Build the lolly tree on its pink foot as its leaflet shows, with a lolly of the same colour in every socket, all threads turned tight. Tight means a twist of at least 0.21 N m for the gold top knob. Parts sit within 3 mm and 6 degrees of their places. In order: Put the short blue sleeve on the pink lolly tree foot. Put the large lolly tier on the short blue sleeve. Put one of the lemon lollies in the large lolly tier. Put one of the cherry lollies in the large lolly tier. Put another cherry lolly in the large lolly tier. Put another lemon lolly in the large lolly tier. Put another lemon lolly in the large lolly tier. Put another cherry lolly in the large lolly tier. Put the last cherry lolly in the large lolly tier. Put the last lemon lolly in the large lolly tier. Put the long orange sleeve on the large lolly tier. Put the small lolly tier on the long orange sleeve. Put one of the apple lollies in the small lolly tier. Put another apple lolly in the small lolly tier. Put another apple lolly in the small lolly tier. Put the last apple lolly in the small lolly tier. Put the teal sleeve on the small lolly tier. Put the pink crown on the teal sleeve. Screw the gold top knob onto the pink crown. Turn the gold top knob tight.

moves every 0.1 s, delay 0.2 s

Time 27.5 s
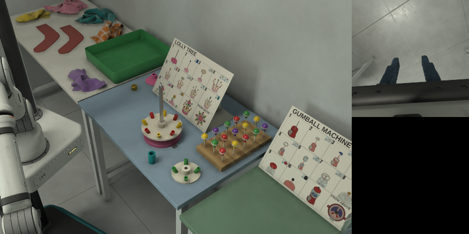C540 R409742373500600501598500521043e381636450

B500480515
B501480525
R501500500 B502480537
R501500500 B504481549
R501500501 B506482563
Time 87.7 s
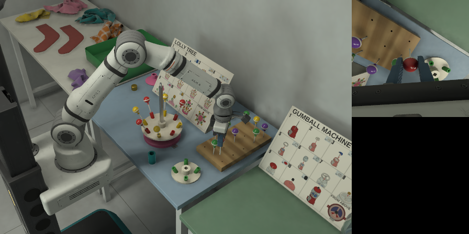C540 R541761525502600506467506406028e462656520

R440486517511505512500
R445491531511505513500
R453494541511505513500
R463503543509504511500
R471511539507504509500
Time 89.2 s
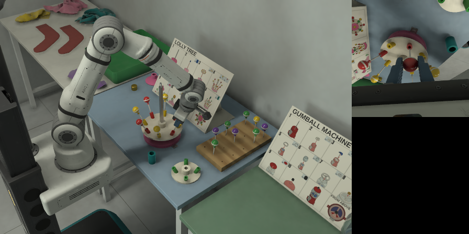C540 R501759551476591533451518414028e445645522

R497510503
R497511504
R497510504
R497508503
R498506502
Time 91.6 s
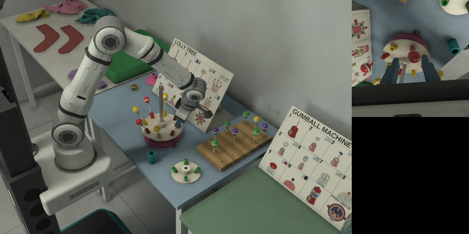C540 R505758552478592532451517415043e446645524

R558504515500504492500
R558506516500504492500
R559509516500504491500
R559511515500504491500
R558511515500503491500
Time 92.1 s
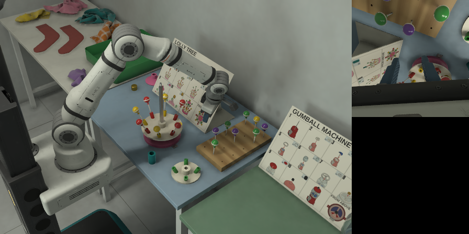C540 R535758559492595531448523418043e459654527

R558511515500503491500
R558512516500504491500
R558513515501504491500
R553512514501504492500
R547510512501503493500
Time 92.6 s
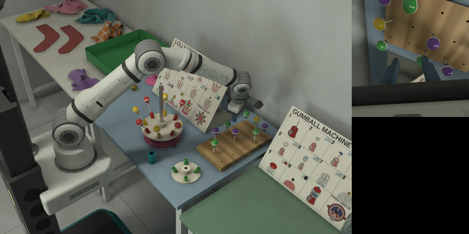C540 R566764567508595531447530421043e475671532

R535507509501502494500
R523505506500502496500
R512502503
hold
hold
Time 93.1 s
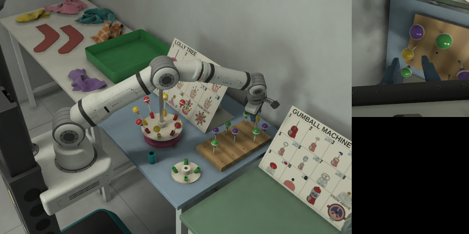C540 R586769571518593531447535423043e487688535

hold
R502509504
R504519507
R504524509
R503521508500500499479
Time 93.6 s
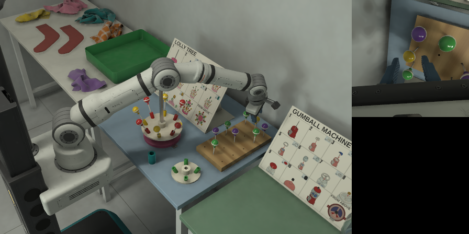C540 R587771572519593531447536423043e488690536

R502513505
R501506502
hold
hold
hold
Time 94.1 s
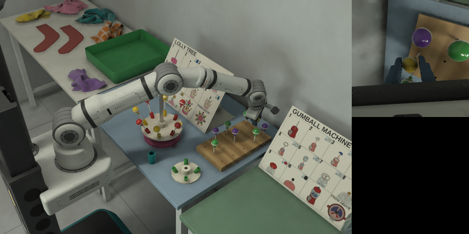C540 R588779575519593531447536423028e490697538

hold
R500499499500500500493
R500499499500500500504
hold
R500500500
R500498500
R500488500
R499476500
R496463500501500501500
R491455500501499502500
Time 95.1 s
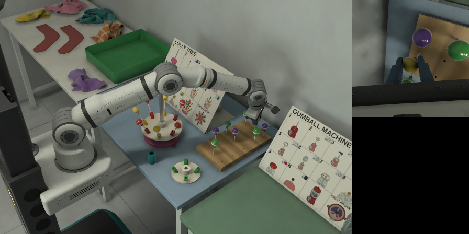C540 R588777575519593531447536423028e490696538

R477455499501499504500
R462460498502498506500
R450469496502497509500
R443477495502496510500
R439484495503496511500
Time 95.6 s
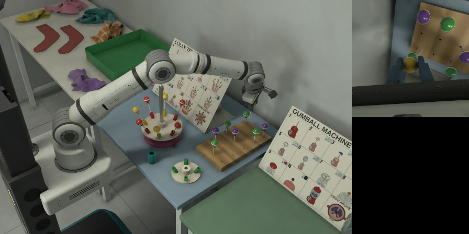C540 R579756575514593533446535423028e482680536

R437489495503496511500
R437495494503496511500
R437501495503496511500
R439506495503497510500
R442511495503497509500
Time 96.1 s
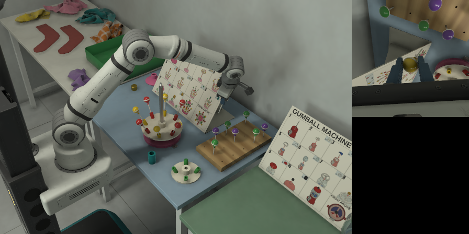C540 R546747573495592538446530421028e465659532

R450516495502497508500
R459520496502498507500
R472521497
R485518498
R493510499500499501500
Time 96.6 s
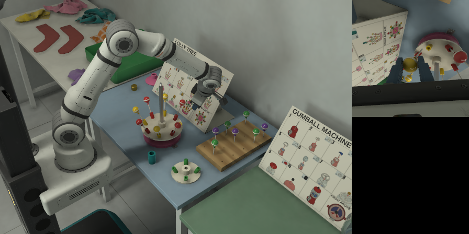C540 R518754571479588542445525420028e454651529

hold
R500500500
hold
hold
R499502503497499499500
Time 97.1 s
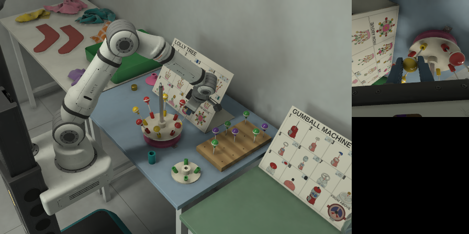C540 R514759570477588543446525420028e454651529

R498504506495498498500
R497505506496498499500
R496507502
R495509500
R494511500
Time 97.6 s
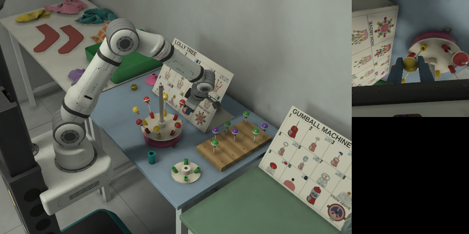C540 R513761572478590537448521417028e454651531

R495510501
R496508500
R497506500
R498504500
R499502500
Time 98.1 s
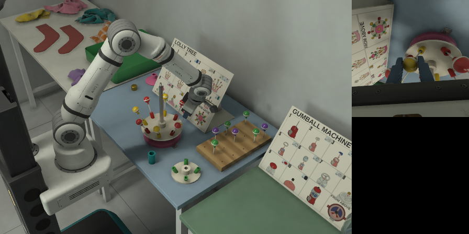C540 R510766572478590538448521417028e455652532

hold
hold
R500499501
hold
R500500501
hold
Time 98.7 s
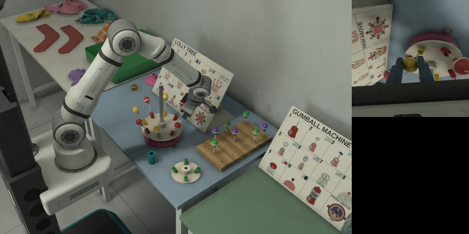C540 R510767573478590537448521417028e455652532

hold
hold
hold
R500499499500500500515
hold
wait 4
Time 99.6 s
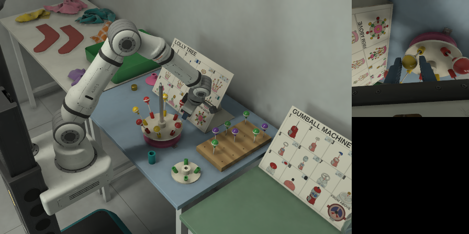C540 R510767573478590537448521417038e455652532

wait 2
R503490496
R504478493500500499509
R501466499501498497500
R495458511502496495500
R488457525502494493500
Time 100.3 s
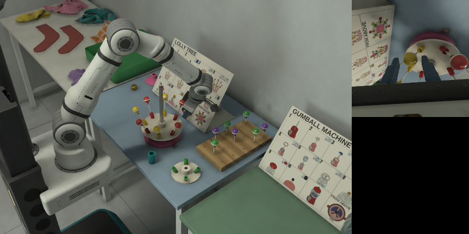C540 R511760571479590538448522417045e451649530

R482458534503492491500
R480460539503492489500
R480461541503492489500
R481465545503491489500
R483469549503491489500
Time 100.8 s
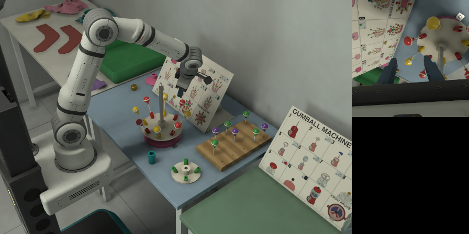C540 R504740585488591539462532413052e436642531

R484475552502491489500
R486480554502491489500
R487486557502491489500
R489491559502492489500
R490496560501492489500
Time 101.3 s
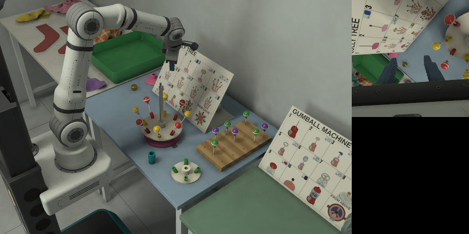C540 R495724612500591541485541410052e425639536

R491498560501492489500
R491500560501492489500
R492500560501492489500
R492500560501492489500
R492500560500492489500
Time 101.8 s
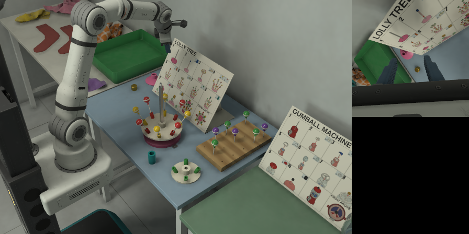C540 R490721645512589543508542410052e426643550

R491500560500492488500
R492501560500492488500
R493504559499492488500
R495510559499492487500
R499521555499491486500
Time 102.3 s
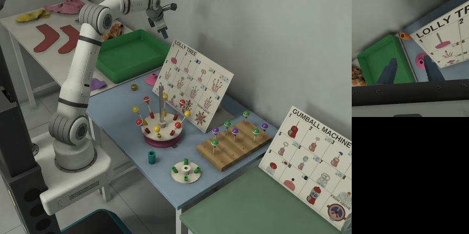C540 R485721678525586545530537412052e428654570

R503532549498490485500
R508543538497490484500
R512552526497491485500
R515556515498492486500
R517557507498493487500
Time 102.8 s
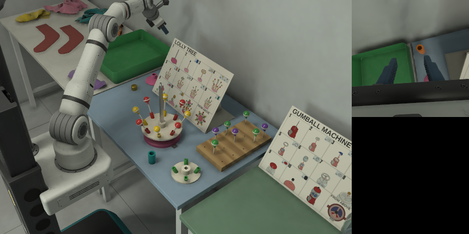C540 R485734706538580547553522418052e429675592

R516555502497494489500
R515550500497495490500
R511537500498496493500
R507524500499497495500
R504511500
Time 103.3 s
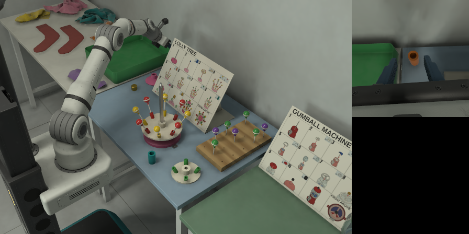C540 R493764710550572548566504425052e432689601

hold
hold
hold
R503508503
R506517507
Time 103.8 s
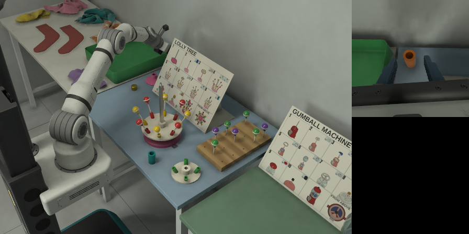C540 R495770711551571549568500427052e433693602

R509522510
R509522510
R508520509
R507517508500500500470
R504511505
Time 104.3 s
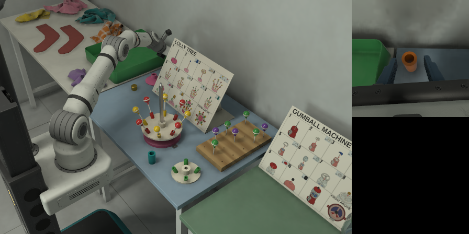C540 R499780715551571548568500427052e435703605

R502504502
R501500501
hold
hold
hold
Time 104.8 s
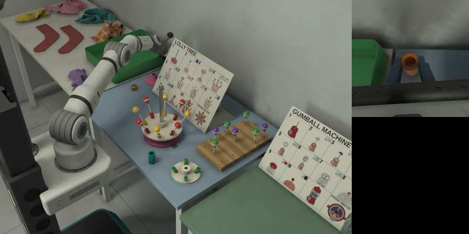C540 R500784717551571548568500427030e436711607

hold
R500500500500500500490
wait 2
R499488499
R498475497500501500500
R492461489500506500500
R485456479500512500500
R479453470499517500500
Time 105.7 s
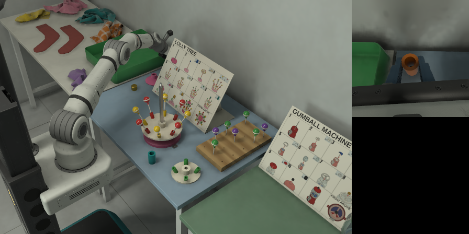C540 R500777716552571548567501426029e435703605

R476455464499520500500
R474456462499522500500
R474456460499523500500
R477457457499523500500
R480458453500523500500
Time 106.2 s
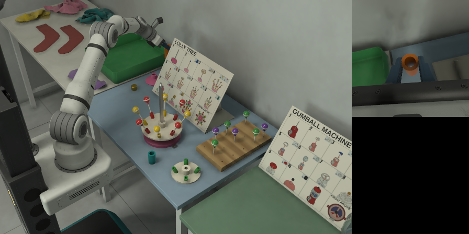C540 R489755701564571530542501409029e425683599

R484461449500524500500
R488464446499525500500
R495468443499525500500
R500471441499524500500
R505474438499523500500
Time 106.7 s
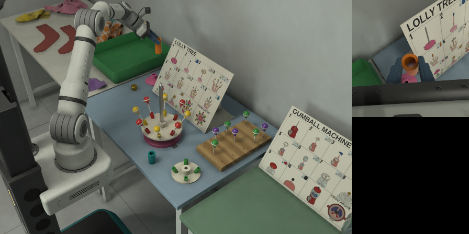C540 R479733675571571501500501400029e416665587

R508477437499523500500
R510480437499523500500
R511481438500523500500
R511481438500522500500
R511481437499522500500
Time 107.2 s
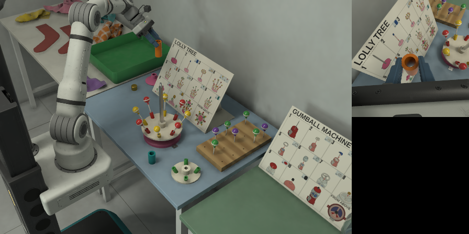C540 R481720642565571472459501409029e416653573

R511481437499522500500
R510482439499522500500
R509483443499521500500
R508484449500519500500
R506488462500514500500
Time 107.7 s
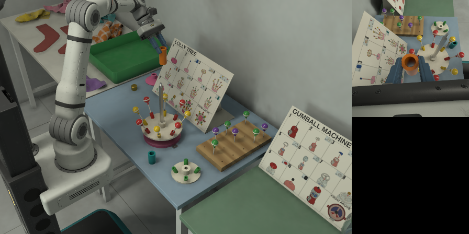C540 R486710609548571449427501432029e419645558

R504492474499510500500
R502496487499505500500
hold
hold
hold
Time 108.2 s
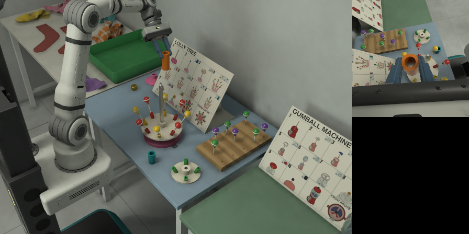C540 R489705591535571439413500450029e420642550

R497500489
R493500476
R489501467
R488504466
R491510475
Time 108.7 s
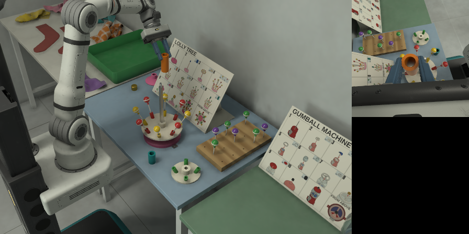C540 R488705585535571439413500450029e418640546

R495516485
R498520494
R499520499
R499519500
R500521501
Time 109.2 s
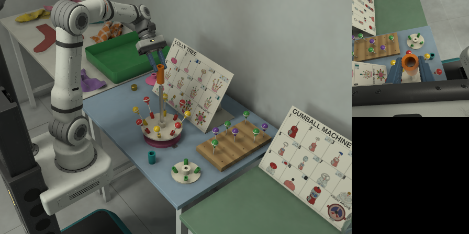C540 R484712574535571439413500450029e414637538

R500525500
R500531500
R500537500
R500542500
R500544500
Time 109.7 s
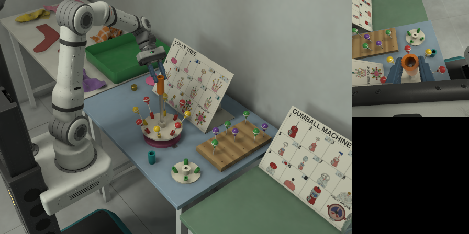C540 R483725574535571439413500451029e417639543

R499544500
R499544500
R499542500
R499536500
R499528500
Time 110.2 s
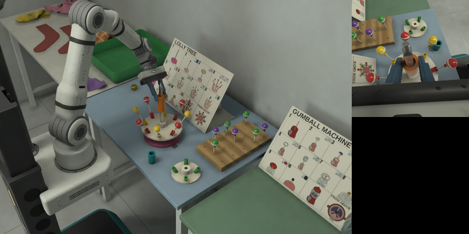C540 R483749574535570439413500450029e424644554

R499519500
R499512500
R499506500
hold
R499500500
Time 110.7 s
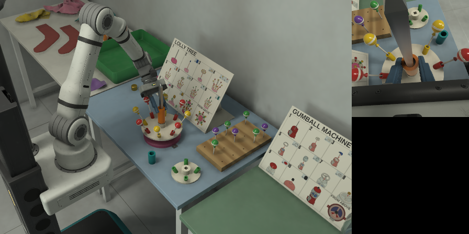C540 R483763574536571439413501450029e429649561

hold
R499500500500500501522
R499499501
hold
hold
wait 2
